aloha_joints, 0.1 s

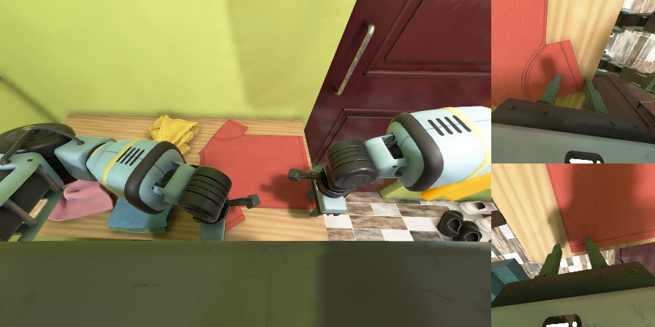R joints 129 45 -125 134 80 -65 0, 347 -195 23, -1 -1 -100, 100 -3 -1, 45. L joints 101 25 -97 133 72 -91 17, 290 68 22, 0 1 -100, -100 3 0, 45. Torso joints 419. Base. Head 0 56. Camera 178 0 485, 56 0 -83, 0 -100 0
[1.759, 0.436, -1.684, 2.328, 1.256, -1.583, 0.303, 0.40, 2.257, 0.778, -2.188, 2.334, 1.391, -1.141, 0.002, 0.41, 0.419, 0.000, 0.000, 0.000, 0.001, 0.976]

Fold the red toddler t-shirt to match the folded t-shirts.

[1.750, 0.436, -1.693, 2.323, 1.242, -1.578, 0.301, 0.40, 2.245, 0.776, -2.192, 2.329, 1.377, -1.136, 0.006, 0.42, 0.419, 0.000, 0.000, 0.000, 0.001, 0.976]
